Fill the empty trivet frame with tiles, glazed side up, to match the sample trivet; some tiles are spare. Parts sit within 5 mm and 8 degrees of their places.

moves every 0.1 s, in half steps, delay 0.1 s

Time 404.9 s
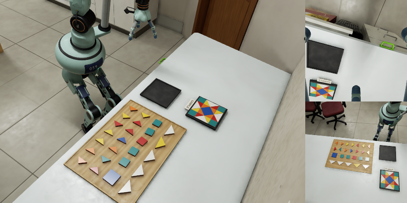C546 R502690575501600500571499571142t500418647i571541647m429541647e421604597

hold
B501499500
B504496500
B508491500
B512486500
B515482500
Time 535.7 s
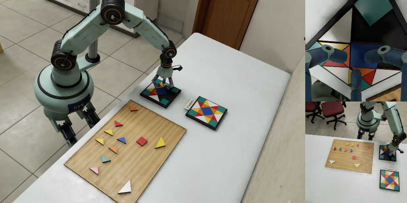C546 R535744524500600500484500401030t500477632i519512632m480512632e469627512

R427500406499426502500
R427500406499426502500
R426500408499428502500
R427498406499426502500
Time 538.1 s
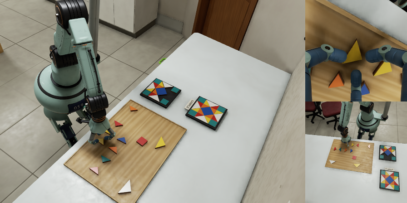C546 R461748432500600500557500582032t500476633i521512633m479512632e436617478

R501522496t500502500i498499500m502499500
R500518500t500502499i497498499m503498499
Rt500499500i500500501m500500501
Rt500500501
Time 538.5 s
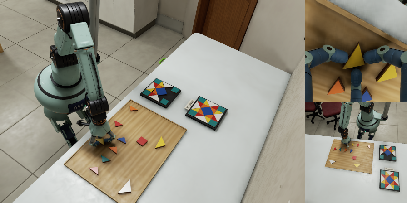C546 R462752431500600500557500582027t500478632i518510632m481511632e438620475

Rt500500501m500500501
hold
Rt500505500i495497500m505497500
hold
Rt500501499i499499499m501499499
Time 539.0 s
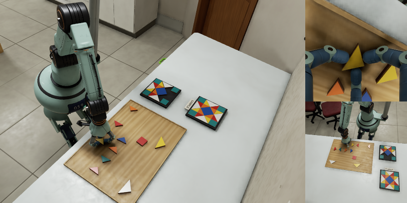C546 R462753431500600500557500582025t500480633i517510633m482510633e438620475

Rt500502498i497498497m503498497
Rt500505496i494496495m507496495
Rt500506497i492495495m508495495
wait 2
R500490500m508495495
R502478501
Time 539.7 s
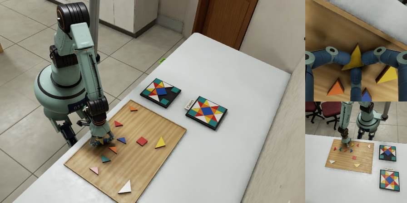C546 R462753431500600500557500582019t500482632i515508632m485508632e438620475

R511470511500504500500i492496495
R521470523500510500500
R539474538500516500500
R552478554500520500500
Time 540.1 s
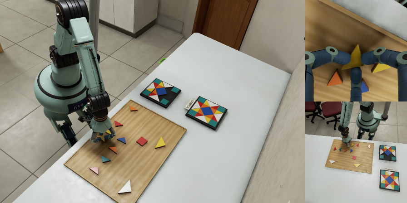C546 R464747434500600499560501580018t500482632i514508632m485508632e436617479

R566488570500520500500
R575496580501520498500
R580500584503520499500
R580500584503520499500
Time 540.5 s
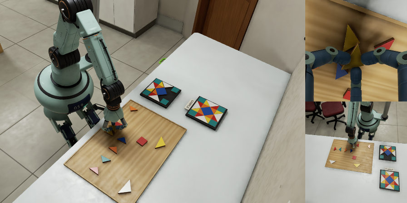C546 R478744448500600499572501570018t500482632i514509632m485508632e439615487

R583500585501520498500
R581500584501520498500
R580502584500520500500
R580502584502520501500
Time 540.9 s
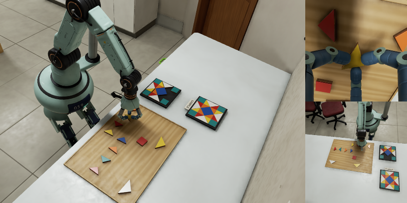C546 R495744466500600499581501558018t500482632i514509632m485508632e445616492

R581502584503522499500
R581502586501522498500
R581502586501520498500
R580502584501520498500
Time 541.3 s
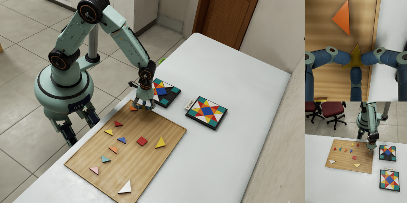C546 R512744485499600499590501544018t500482632i514509632m485508632e455619497

R572502574501520498500i493494495
R561504564503520499500
R547510550503518499500
R535514537501516498500
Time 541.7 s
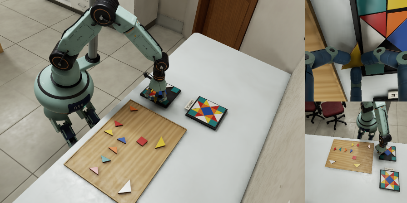C546 R528744501499600499595501530018t500482632i514508632m485508632e464624503

R521514523501512498500
R512512513501506498500
hold
hold
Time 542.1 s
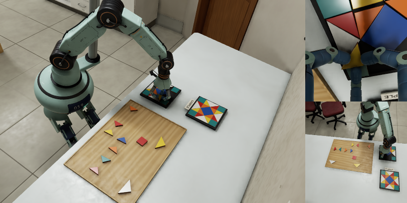C546 R534747507500600500598500521018t500482632i514508632m486508632e469628505

hold
R502502501501500503500
R504504501502500507500
R504508501
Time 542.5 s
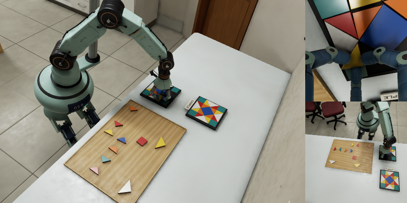C546 R534748507499600500598501521018t500482632i514508632m486508632e470628505

R503512499
R499510497
R499508497
hold
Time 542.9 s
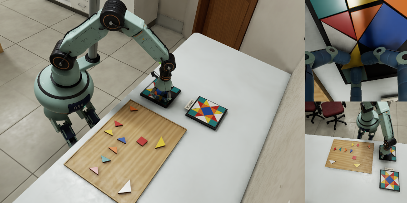C546 R534750507497600500598503521018t500482632i514508632m486508632e472630505

Rt500506496
hold
hold
Rt500503498i497497498m504498498
Rt500500501i499500500m501500500
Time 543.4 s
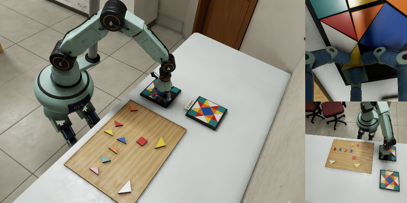C546 R534750507497600500598503521018t500482632i514508632m486508632e472630505

Rt500498500i502501500m498501500
Rt500496500i503502500m497502500
Rt500497500i504502500m496502500
hold
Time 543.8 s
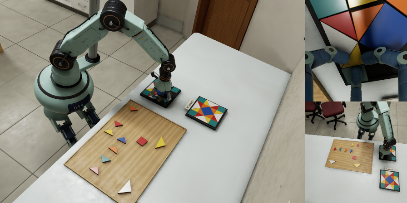C546 R534750507497600500598503521022t500480633i515509632m484509632e472630505

hold
hold
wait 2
R500486500t500498500i503502501m497501501
R498474499500502500500
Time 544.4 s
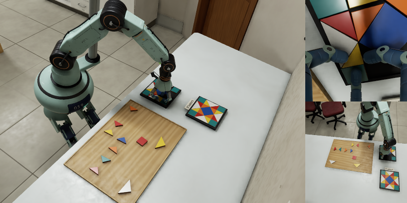C546 R534750507497600500598503521026t500478633i518510632m482510632e472630505

R485470490500506500500
R465476480498510499500m499501500
R441484465499512497500
R420494452501514498500
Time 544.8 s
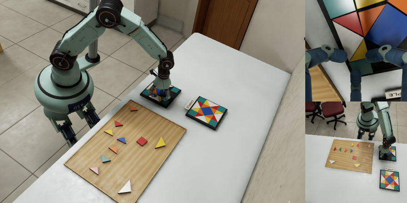C546 R531745505497600500598502517032t500477633i521512633m479511633e467626504

R402504442500516500500
R393510438500516500500
R402512444498516499500
R419512454498514499500
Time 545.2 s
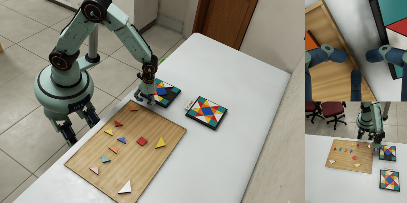C546 R510745493499600501600501506032t500476633i521512633m479512633e454618499

R440514467500512500500
R460514476500510500500
R481510488
hold
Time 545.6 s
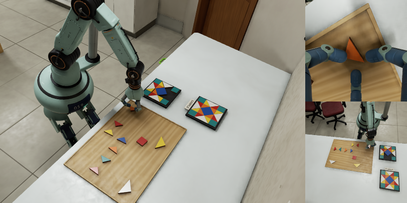C546 R496748485500600501600500496032t500476633i521512633m479512633e448615497

R500500500
hold
R500502500t500501500i499499500m501500500
R499510502t500503498i496498498m504498498
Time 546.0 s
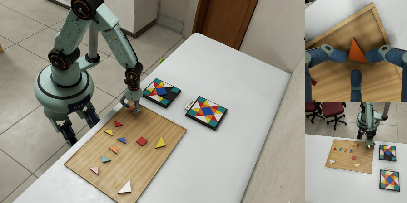C546 R496749485500600500600500496032t500476633i521512633m479512633e448615496

R497518503t500501500i499499500m501500500
R497520501t500503499i497498498m503498498
R500518500t500499501i500500501m499500501
R500510500t500501499i497498498m503498499
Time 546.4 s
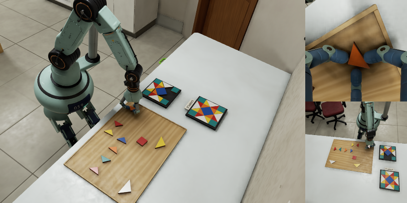C546 R496752485500600500600500496026t500479632i518510632m482511631e450617496

Rt500500501i501500501m500500501
hold
hold
Rt500505500i496498501m504498501
hold
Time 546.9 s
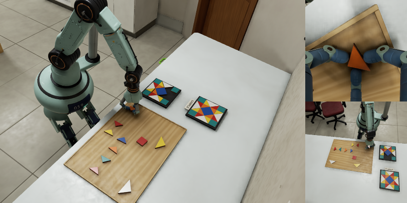C546 R496753485500600500600500496026t500479633i519510633m482510632e451617495

Rt500501499i499500499m501500499
Rt500502498i496498497m503498497
Rt500505497i493496495m507496495
Rt500506497i491495495m508495495
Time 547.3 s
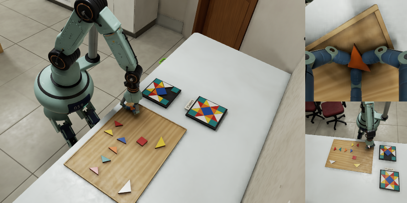C546 R496753485500600500600500496020t500482632i516509632m485509632e451617495

hold
hold
R500488500
R502476501
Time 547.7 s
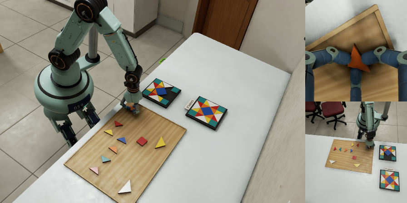C546 R496753485500600500600500496019t500483632i515508632m485508632e451617495

R512472507500492500500
R524472516500482500500
R541474526499472502500
R557480536500464500500
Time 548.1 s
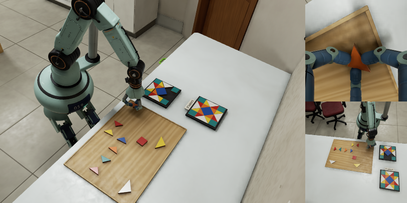C546 R499746487500600500600500505019t500483632i515508632m485508632e448615497

R574490547500462500500
R584498555500462500500
R589502559502462501500
R588502557503464499500
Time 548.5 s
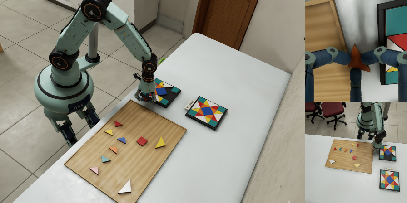C546 R516744498499600499594501533019t500483632i515508632m485508632e455618501

R581502552501462498500
R568504545501464498500
R553510535501466498500
R539514526501470498500
